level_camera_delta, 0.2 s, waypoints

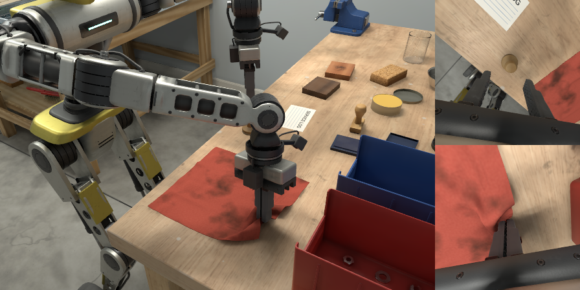R 73 549 530, 1 98 -22, 72 -15 -67, 2. L 67 449 869, 4 100 -7, 0 -7 -100, 55. Camera 569, -2 58 81, 100 3 0

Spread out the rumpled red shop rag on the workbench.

R500501506518500494502 L500500500500500500501
